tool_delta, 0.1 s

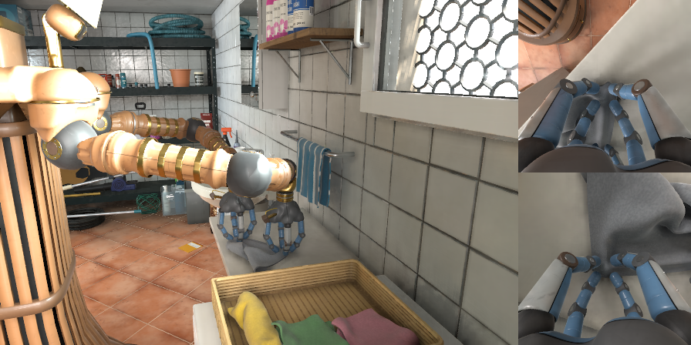R 82 590 1209, 0 100 0, -11 0 99, 31, tips 0 -23 179, 27 1 180, 1 28 179, -24 0 179. L -90 590 1319, 0 100 0, -28 0 96, 31, tips 0 24 179, 26 0 179, 0 -27 179, -27 -1 179. Base. Camera 611, 0 25 97, 100 1 0

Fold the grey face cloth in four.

R499499502500500500490t500505500i493499500m499493500r505500500 L500501504499500500491t500495500i495500500m500505500r506501500 B500500500
